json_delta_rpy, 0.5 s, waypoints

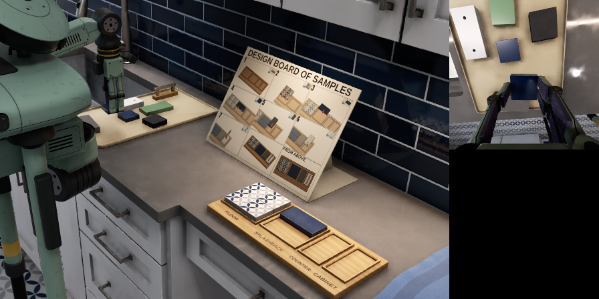R 513 306 1000, 1 0 -100, -9 -100 0, 49. Base. Camera -259 -1144 1681, 57 68 -46, 77 -63 3

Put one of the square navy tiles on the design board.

{"arm": {"position": {"x": 6.3, "y": -196.0, "z": 16.3}, "rotation": {"roll": -0.1, "pitch": 0.0, "yaw": 1.4}, "grip": 0.33}, "base": {"forward": -0.1, "left": 0.2, "turn_left": 0.0}}
